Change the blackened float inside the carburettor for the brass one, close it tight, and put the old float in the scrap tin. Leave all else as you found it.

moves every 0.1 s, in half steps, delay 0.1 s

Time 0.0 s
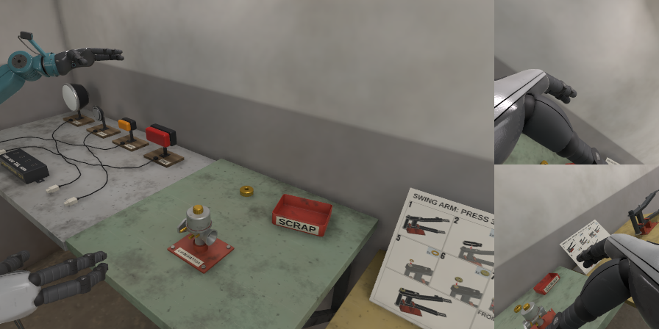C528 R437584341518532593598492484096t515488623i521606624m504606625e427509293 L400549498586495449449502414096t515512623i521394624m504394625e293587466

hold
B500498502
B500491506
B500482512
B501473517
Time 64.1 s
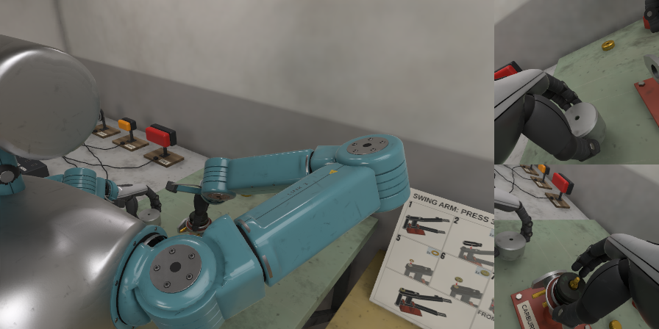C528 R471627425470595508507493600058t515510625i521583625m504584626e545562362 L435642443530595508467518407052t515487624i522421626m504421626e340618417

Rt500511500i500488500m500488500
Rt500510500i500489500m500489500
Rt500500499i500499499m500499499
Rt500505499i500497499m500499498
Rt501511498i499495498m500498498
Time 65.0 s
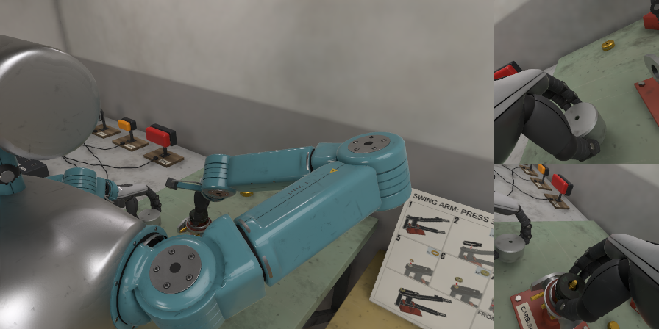C528 R471624425470595508507493600039t515519624i521572625m504572625e545560361 L435642443530595508467518407052t515487624i522421626m504421626e340618417

R512446505500506500500
R534460516500516500500
R558480528500526500500
R573498535500534500500
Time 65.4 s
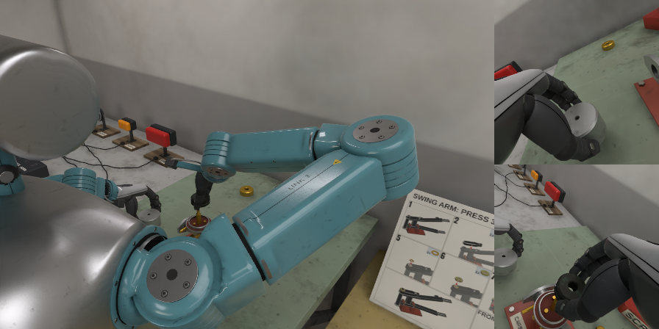C528 R474614426470595510512493599038t515518624i521572625m504571625e545553357 L435642443531595508467518407052t515487624i522421626m504421626e340618417

R579510538500538500500
R582512540500540500500e507506493
R582512540501540499500
R579510540501538499500
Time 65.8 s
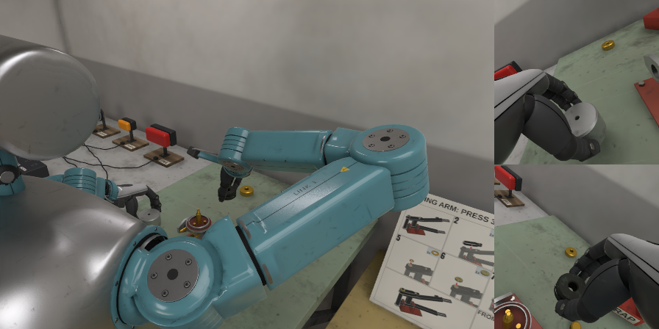C528 R490615434473595517537494593038t515518624i521572625m504571625e548555355 L435642443530595508467518407052t515487624i522421626m504421626e340618417

R579510540500538500500
R580512539500540500500
R580512539501540499500e493506517 Lt502482498i498512498m501507498
R579510540501538499500e490504520
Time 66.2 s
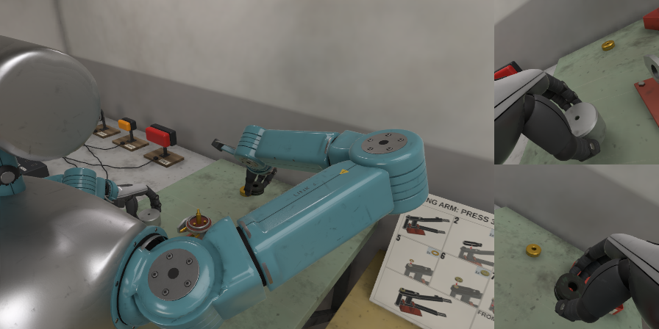C528 R508617443479595524562494578038t515518624i521572625m504571625e548558356 L435642443530595508467518407052t515487624i522421626m504421626e340618417

R579510540501538499500e487502523
R580514539500540500500t500512498m500496499
R572514537501540499500
R563522532501538499500
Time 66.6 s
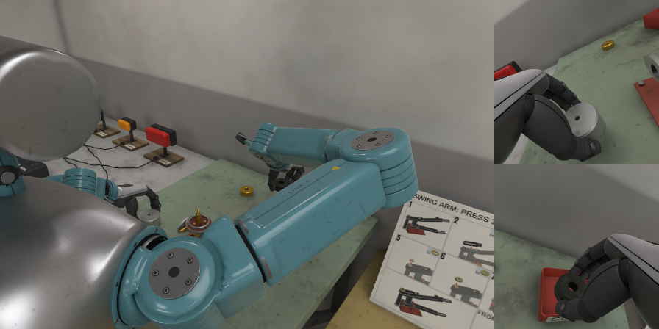C528 R525619451487595529581494558038t515518624i521572625m504571625e546559360 L435643443530595508467518407052t516488624i520421625m504421625e340618417

R553534528501532499500
R548554524500522500500 Lt500481498i500510499m501505499
R537560519
R519554509e494522516
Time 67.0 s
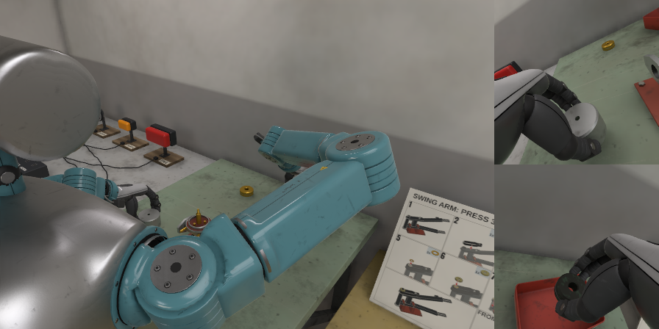C528 R537627457494595531592494538038t515518624i521572625m504571626e543563367 L435642443530595508467518407052t516488624i520421625m504421625e340618417

R506536502501502499500e495510509
hold
hold
hold
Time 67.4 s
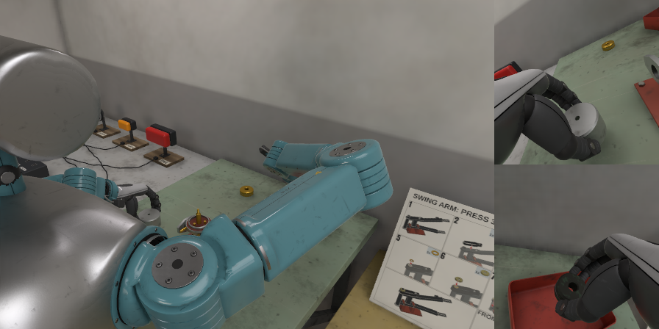C528 R540635459495595532593493536038t515518624i521572625m504571626e542567369 L435642443531595508467518407052t516488625i521421625m505421625e340618417

R498522493
R496546489
R498556490
R500554497
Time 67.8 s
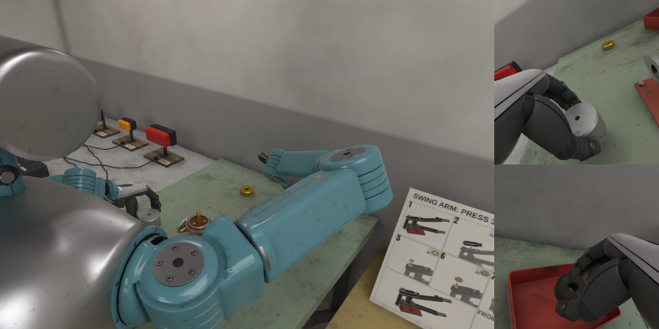C528 R540641457495595532593493536038t515518624i521572625m504571626e542569369 L435642443530595508467518407052t516488625i521421625m505421625e340618417

R500544500
R500532500
R501516499
R501506499499500501500
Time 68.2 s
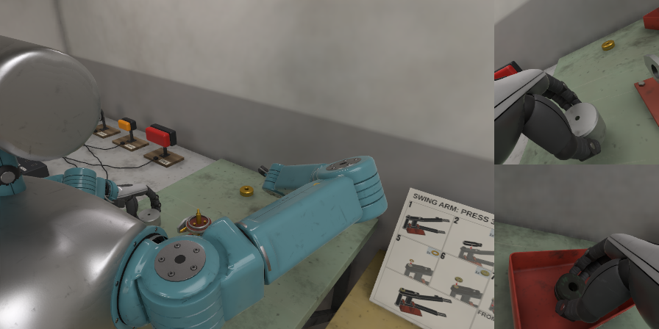C528 R540649457495595532593493536038t515518624i521572625m504571626e542574370 L435642443530595508467518407052t516488625i521421625m505421625e340618417

hold
R500500500
hold
Rt500506499i500496499m500498499
Rt500501500i500499500m500499500
Rt500499500i500501500m500501500
Rt500499500i500502500m500502500
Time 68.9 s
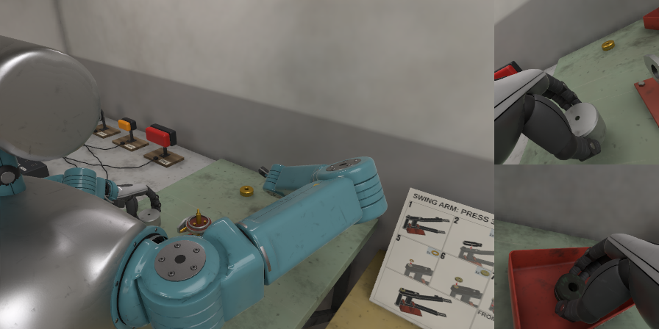C528 R540649457494595531593494536040t515517624i521572625m504572625e542575371 L435642443530595508467518407052t516488625i521421625m505421625e340618417

Rt500498500i500503500m500503500
Rt500498500i500503500m500503500
Rt500494500i500506500m500508500
Rt500494500
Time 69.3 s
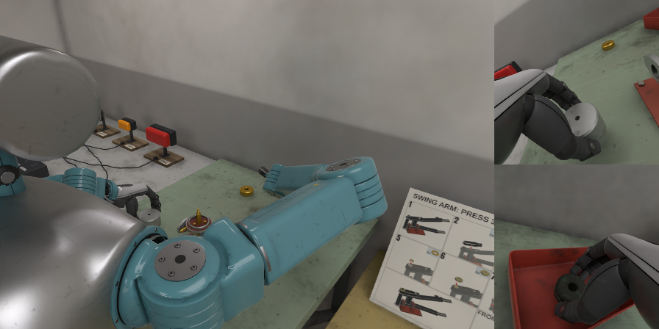C528 R540649457494595531593494536045t515515624i521575625m504575625e542575371 L435642443530595508467518407052t516488625i521421625m505421625e340618417

Rt500494500i500504500m500505500
Lt499481497
hold
Ri500501500
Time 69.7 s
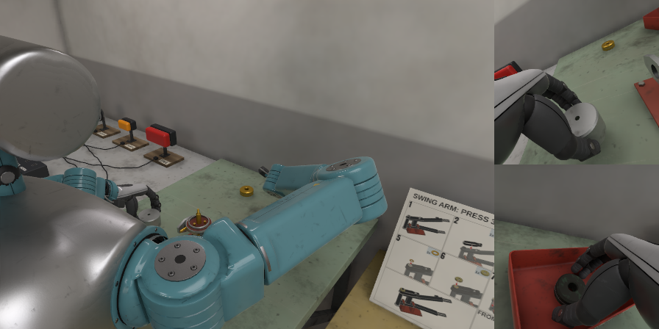C528 R540649457494595531593494536056t515509624i521580625m504581625e542575371 L435642443530595508467518407052t515488624i521421625m505421625e340618417

R500490500t501500500e497488503
R500468500t500501500
R496442502t500503500 Lt502482497
R492422506t500504500
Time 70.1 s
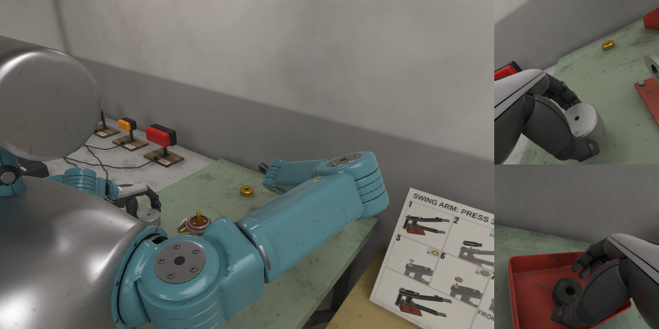C528 R540645457494595531593494536057t515509624i521581625m504581625e542572370 L435642443530595508467518407052t514487624i521421625m505420625e340618417

R476430521500492500500
R453458544499480499500e476480524
R436484561499470499500e463494542
R426496568500468500500e457502545
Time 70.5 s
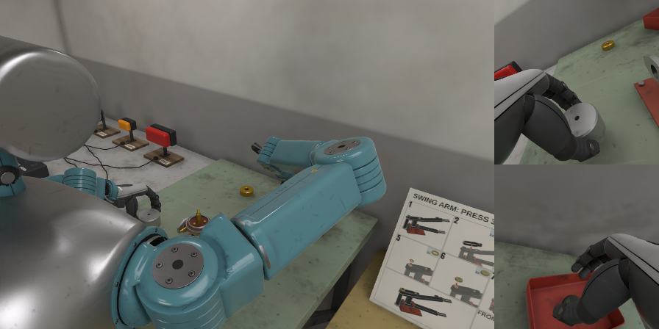C528 R533633463492595530589493545053t515512624i521581625m504581625e540567371 L435642443530595508467518407052t515487624i521421625m505421625e340618417

R423500568501468501500e455508545
R422500567501468499500
R422500570501468499500
R422500570501468501500
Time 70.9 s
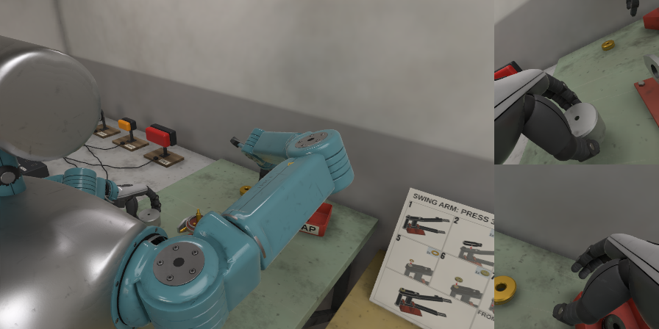C528 R517633478486595527576493564053t516513624i521581625m504581625e530568381 L435642443530595508467518407052t515487624i521421625m505421625e340618417

R429504565501470501500
R436512558501472499500
R453522544501480499500e446526527 Lt503481498m500506499
R475530526
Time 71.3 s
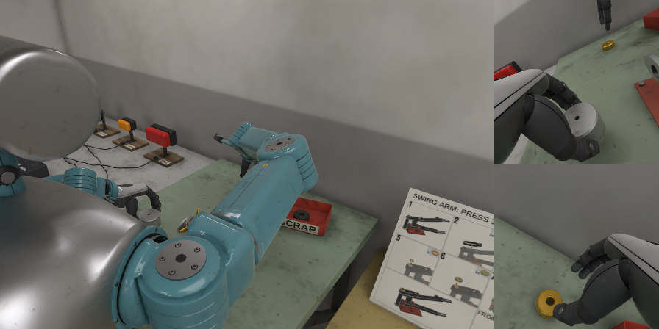C528 R502635491480595523561493579053t516513624i521581625m504581625e518574390 L435642443530595508467518407052t515487624i521421625m505421625e340618417

R492526509501498501500
hold
hold
hold
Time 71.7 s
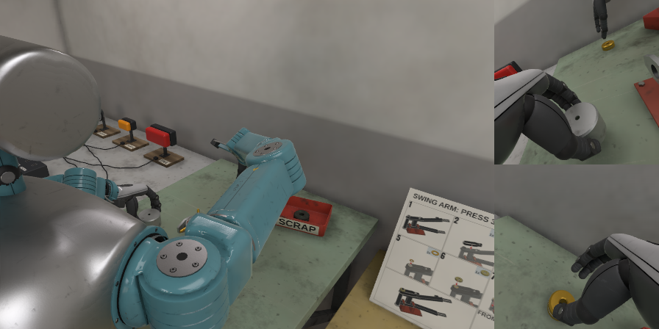C528 R500639493479595523559493580053t516513624i521581625m504581625e513578393 L435642443530595508467518407052t516487624i521421625m504421625e340618417

R500518497t500497500i500503500m500503500 Lt500482497i500511498
R500536494
R500546494i500503500
R501540499
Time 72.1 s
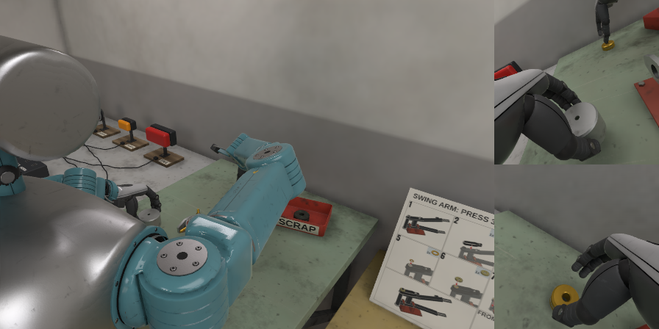C528 R500644492479595523559493580058t515511624i521583625m504583625e513580393 L435642443530595508467518407052t516487624i521421625m504421625e340618417

R500534500
R500526500
R499516499
hold
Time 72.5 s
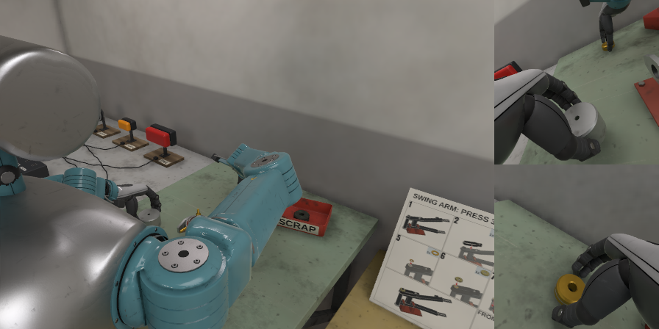C528 R500650492479595523559493580059t515510624i521584625m504584625e512584393 L435642443530595508467518407052t516487624i521421625m504421625e340618417

Rt500499500
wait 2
Rt500506500i500494500m500494500
Rt500512500i500488500m500489500
Ri500488500m500488500
R501500501t500511500i500488500m500487500
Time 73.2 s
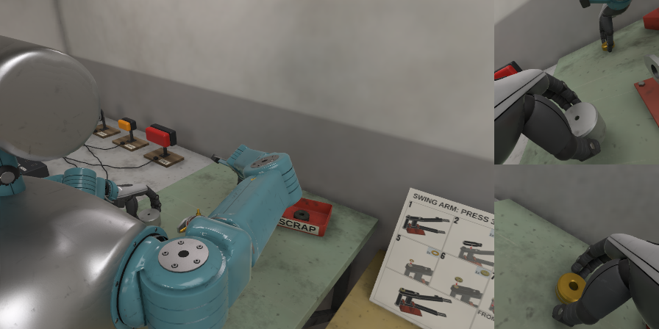C528 R500650492479595523559493580050t516514624i521579625m504579626e512585393 L435642443530595508467518407052t516487624i521421625m504421625e340618417

Rt499503500m500496500
Rt500503499i500499500m500500499
Rt500509498i500498499m500500498
Rt501513497i500497498m500498498
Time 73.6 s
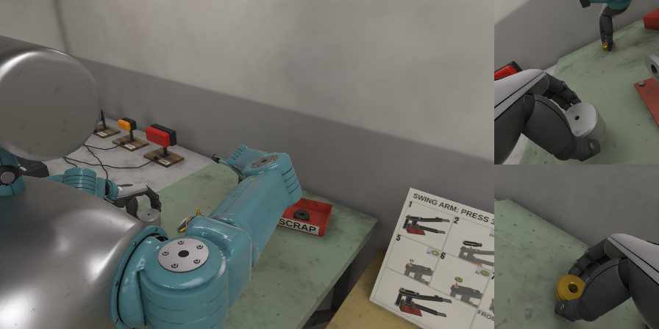C528 R500650492479595524559493580039t515517625i521571626m504572626e512585393 L435642443530595508467518407052t516487624i521421625m504421625e340618417

R500488500t501511498i500495499
R500464500t501511498i499492498m501494499
R498436493500498500500i499491499e521452492
R492416479500494500500e535436485
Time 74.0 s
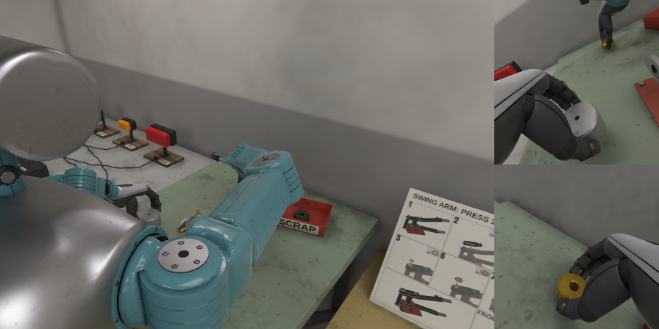C528 R500647492479595524559493580038t515520624i521573625m504574625e513583393 L435642443530595508467518407052t516487624i521421625m504421625e340618417

R485408463500488500500i500492499e549428471
R481408449500484500500e554430463
R476412439500482500500e554438457
R473414434499480501500e551442452
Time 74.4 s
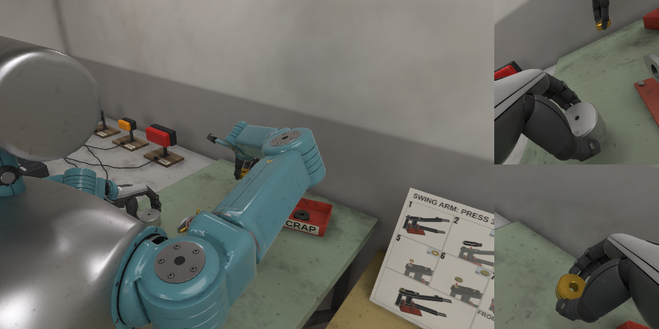C528 R497629485478595523553492584037t515520624i521572625m504573625e522569387 L435642443531595508467518407052t516487624i521421625m504421625e340618417

R470430425499478501500e548448449
R465450413497476500500
R460472403497476500500
R457488401497478500500
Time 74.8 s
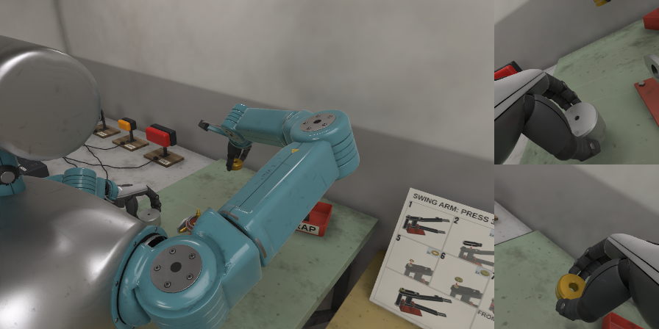C528 R490614469475595519540492591037t515520624i521572625m504573625e532558377 L435642443531595508467518407052t516487624i521421625m504421625e340618417

R458500399499478501500e538486451
R457504398499476501500
R457504398499476501500
R457504398497478500500
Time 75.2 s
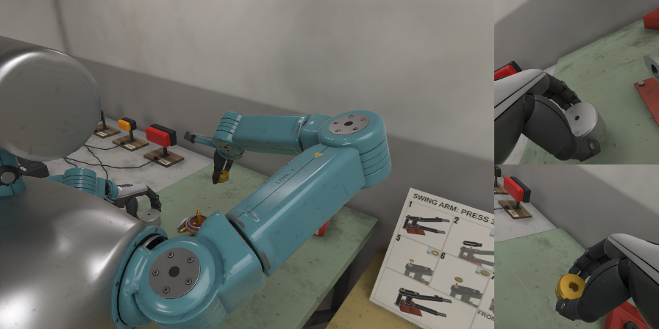C528 R481613448472595515525492597037t515520624i521572625m504573625e540555366 L435642443531595508467518407052t516487624i521421625m504421625e340618417

R460504406497480500500e519498469
R465506421499482499500e513494477
R475512443500486500500
R487522470499492501500
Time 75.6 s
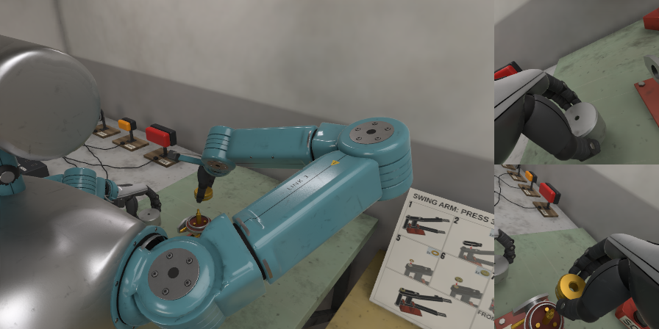C528 R473613429470595511511492599037t515520624i521572625m504573625e545555360 L435642443531595508467518407052t516487624i521421625m504421625e340618417

R495522488
R498512496t502512498m500495499
hold
hold
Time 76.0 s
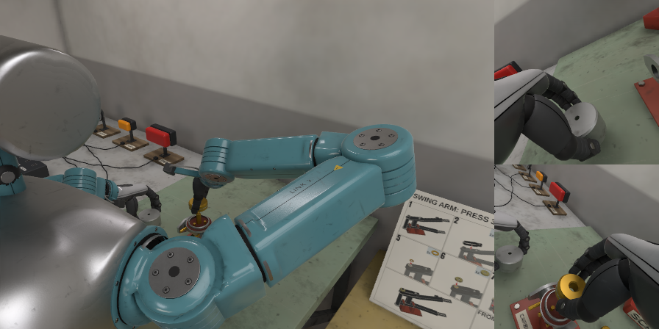C528 R471617424469595509507493599037t516520624i521572625m504573625e546557359 L435642443530595508467518407052t516487624i521421625m504421625e340618417

hold
R499512501
R497524503
R500532503
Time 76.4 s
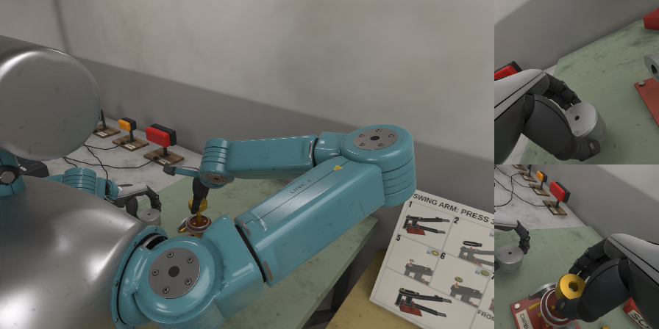C528 R471617425469595509507493599037t516520624i521572625m504572625e546558360 L435642443530595508467518407052t516487624i521421625m504421625e340618417

R500534503
R500534500
R500530500
R500518500
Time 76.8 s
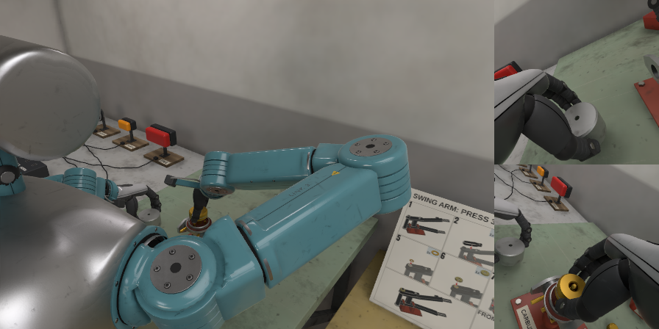C528 R471625425469595509507493600037t516520624i521572625m504572625e546562362 L435642443530595508467518407052t516487624i521421625m504421625e340618417

hold
hold
hold
Rt500506499i500496499m500498499
Rt499500500i500499500m500499500
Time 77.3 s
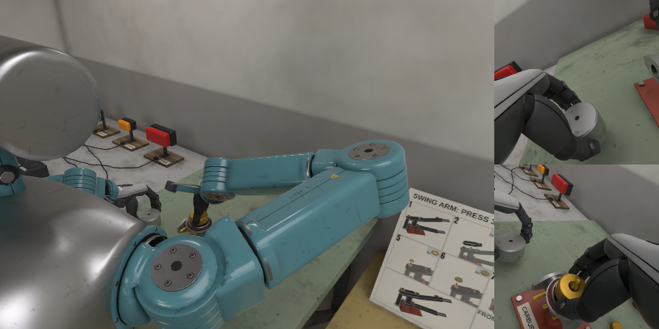C528 R471627425469595509507493599037t516520624i521572625m504572625e546564362 L435642443530595508467518407052t516487624i521421625m504421625e340618417

Rt500499500i500501500m500501500
Rt500499500i500502500m500502500
Rt500498500i500503500m500503500
Rt500498500i500503500m500503500
Rt500494500i500507500m500507500
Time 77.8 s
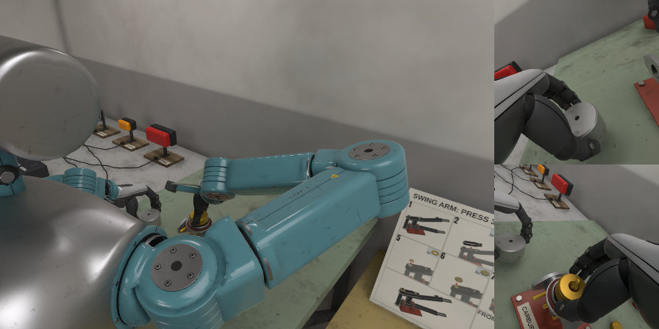C528 R471627425469595509507493599043t516517624i522575625m504575625e546564362 L435642443530595508467518407052t516487624i521421625m504421625e340618417

Rt500496500
Rt499497500
hold
Ri499501500
hold
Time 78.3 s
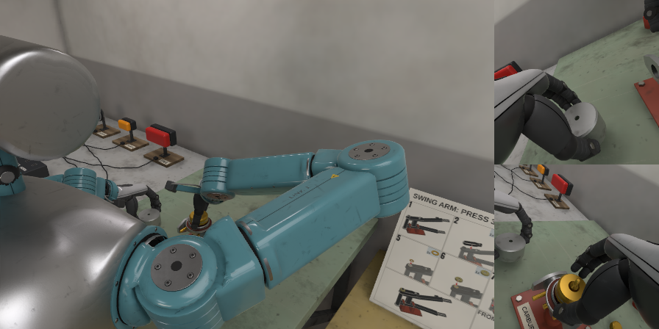C528 R471627425469595509507493599054t515513624i522581625m504582625e546564362 L435642443530595508467518407052t516487624i521421625m504421625e340618417

L500488500
L500468500
R500486500e497484497 L500444500500502500500e506472521
R500462500e497468492 L501422499500506500500e507460528
R509444502500496497500e500460479 L505408497500506500500e519456533
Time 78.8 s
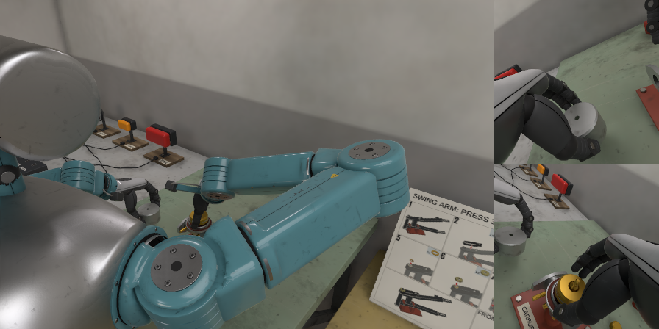C528 R471626425469595509507493599054t515512624i521581625m504582625e546563362 L435636443531595508466518408052t516487624i521421625m504421625e341615419

R527436505500492494500e508460464 L516404490500506500500e535456536
R556452512499484492500e517472451 L537414482500508500500e555460538
R583482518501476487500e525492445 L559432472501510499500e574468534
R601508522502470483500 L576456463500512500500
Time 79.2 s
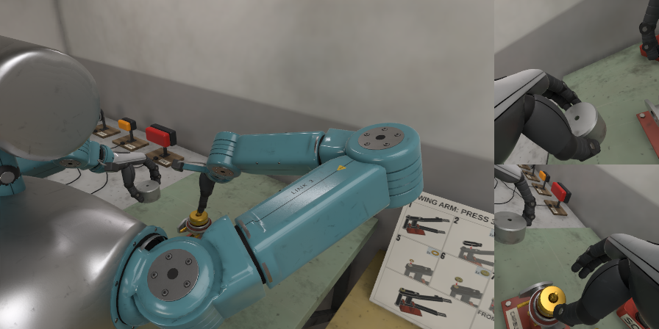C528 R476615426473596507501493600054t515512624i521581625m504582625e547555355 L438617441531595506462519409052t516487624i521421625m504421625e348606427

R604520525500468482500 L587476456500512500500
R591534521500466479500 L589490456501510499500
R572552515500466479500 L589496456501510499500
R547570510500466479500 L578500460501510499500
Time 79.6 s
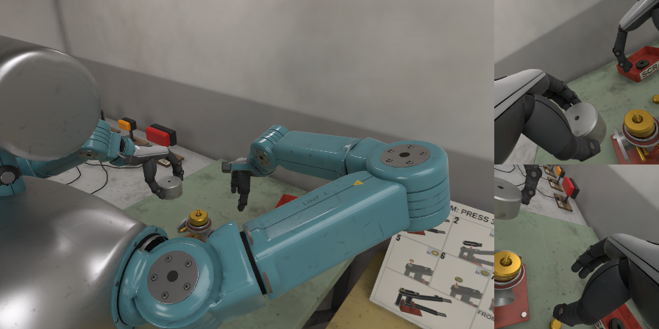C528 R497618430484599502478494597054t515512624i521581625m504582625e552559347 L456611432532595504455519413052t516487624i521421625m504421625e367604431

R526582507500468482500e497526524 L565508466501508499500e559496496
R510580504500472484500e493524529 L544516477500506500500
R501562501501480487500e496518520 L523522489
R499538499501488493500e497510513 L510520495
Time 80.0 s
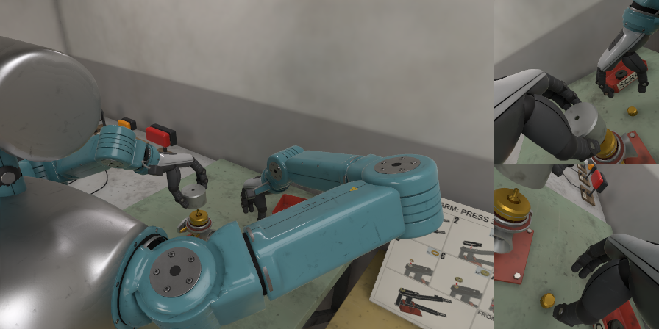C528 R505634432497600500456499590054t515512624i521581625m504582625e552564351 L470612425532595503450520416052t516487624i521421625m504421625e381603430

R499516499501496496500 L501512499
hold
hold
hold
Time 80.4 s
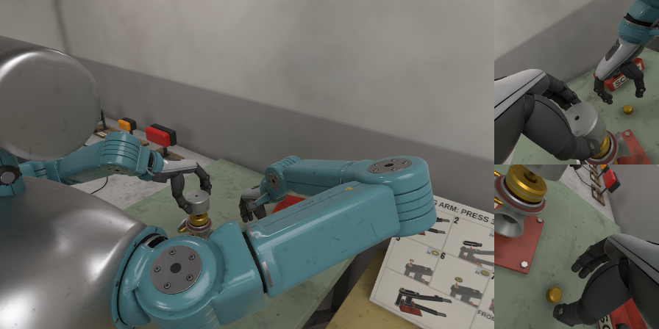C528 R505639432500600500451500587054t515512624i521581625m504582625e551566353 L471615424532595503449519416052t516487624i521421625m504421625e381605429

R500518500t500505500i500495500m500495500e503516500 L500514500
R497536500e503534505 L501528501
R499544499t500505500i500495500m500495500 L501538501
R500540500t500504500i500495500m500495500 L501538501
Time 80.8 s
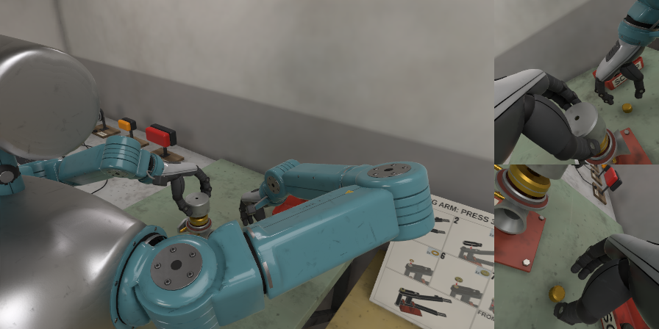C528 R505642432501600500451500587050t515514624i521579626m504579626e551569354 L471617424532595503449520416052t516487624i521421625m504421625e380606429

R500532500t500504500i500495500m500495500 L500530500
R499526499 L500524500
R500514500t500501500m500499500 L500520500
Rt500505499i500496499m500498499 L500516500
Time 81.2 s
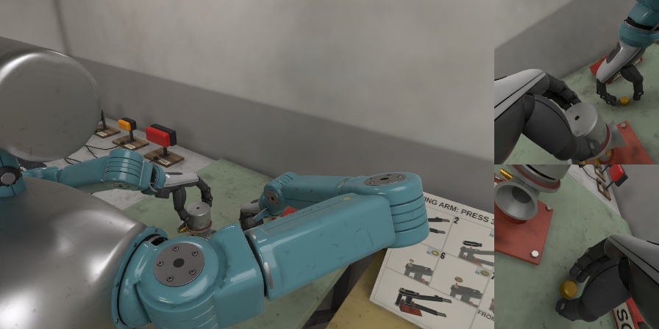C528 R504650432500600500451500587038t515520624i521572625m504573625e551573355 L471625425532595503449520416052t516487624i521421625m504421625e378610427

Rt500499500i500499500m500499500 L500508500
Rt500504500i500497500m500498500
Rt500500501i500502500m500501500
Rm500501500
hold
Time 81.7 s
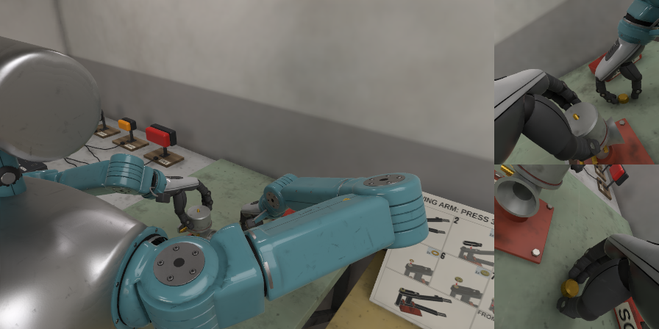C528 R504651432501600500451500587033t515523624i521570625m504571625e551573355 L471627425532595502449519416052t516487624i521421625m504421625e378611427

Rt500505500i500496500m500495500 Lt500491500i500506500m500503500
Rt500506499i500496500m500495500 Lt500501500i500501500m500501500
Rt500506499m500495500 Li500499500m500499500
Rt500505500i500496500m500495500 Lt500501500i500498500m500498500
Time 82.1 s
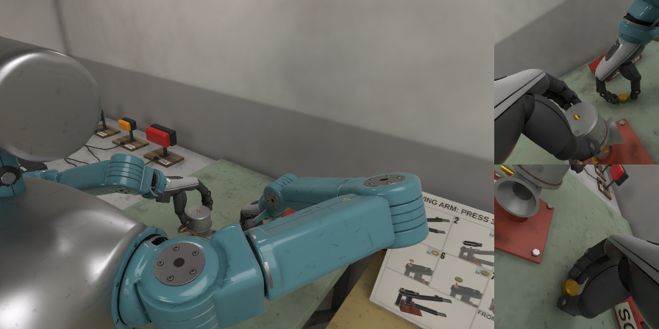C528 R504651432500600500451500587028t515526625i521569625m504568625e551573355 L471627425532595502449519416053t516488624i521420625m504420625e378611427

Rm500495500 Lt500501500i500498500m500497500
Ri500496500m500495500 Lt500502500i500497500m500497500
Rt500499500i500496500m500498500 Lt500507500i500493500m500492500
Ri500496500m500501500 Lt500506500
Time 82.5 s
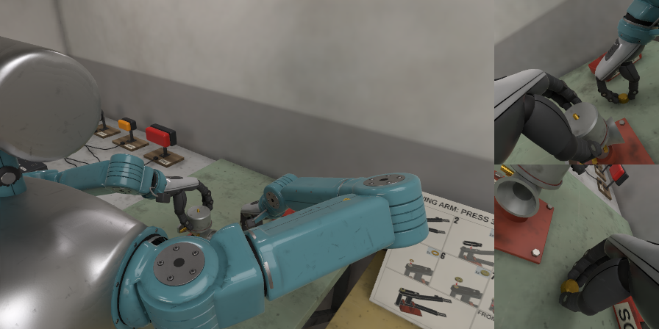C528 R504651432500600500451500587020t516529625i521565625m504564626e551573355 L471627425532595502449519416058t516490624i522418625m504417625e378611427

Rt500502499i501500500m500499499 Lm500495500
Rt500508498i500499499m500497499
hold
Rt500506499m500498500
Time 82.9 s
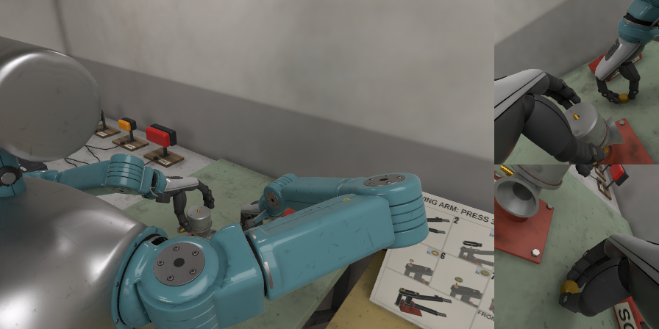C528 R504651432501600500451500587019t516529624i521564625m504563625e551573355 L471627425532595503449519416070t516496624i522411625m504411625e378611427

R500490500500496500500i500498499m500497499 L500488500
R500468500500488500500i500497500 L500468500
R501442501500480500500t500505499 L495444503
R501418501499472501500 L484426510500498500500e502456515
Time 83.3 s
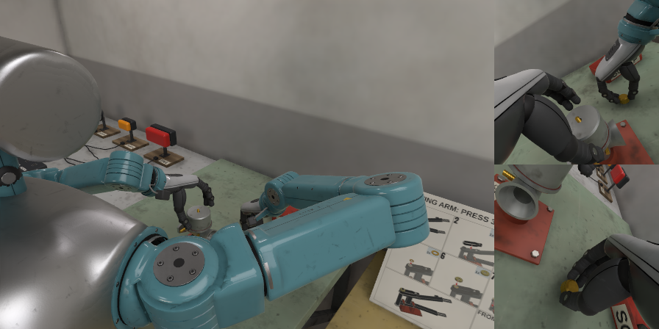C528 R504648432501600500448500585018t516530624i521564625m504563625e551572354 L471624425532595502449519416070t516496624i522411625m504411625e379610428

R500404500499466501500t500506499i500497499 L463432526500492500500e480460517
R497400500501462501500 L438458546500488500500e448476513
R489408498500462500500t500507498i500497499 L420482557500486500500e425492509
R477420496499462501500m500496499 L415488563500484500500e418496502
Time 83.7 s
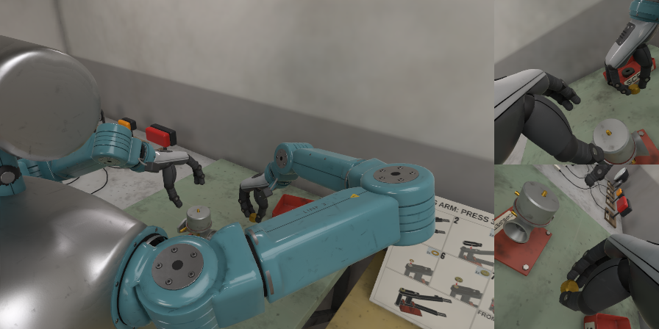C528 R504629432500600500430500571018t516530624i521563625m504563625e552568352 L464611430532595504453520414070t516496624i522411625m504411625e374603431

R466438494499462501500t500508498i500496499 L415488563500484500500e418494497
R458458490500464500500 L416488562500484500500
R451474489500464500500 L416488562499484501500
R444486488500464500500 L415488563499484501500
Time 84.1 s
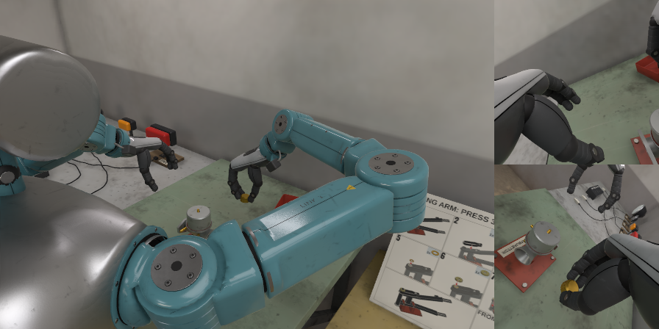C528 R498616430499600500413499550017t516531624i521563625m504563626e550565356 L446609444532594508464520409070t516496624i522411625m504411625e357602430

R435494486500462500500 L416488562500484500500
R427500483500462500500e474498541 L414488561500484500500
R427502483500464500500e471494541 L417488560500486500500e434482479
R431504484500466500500 L423490557500486500500
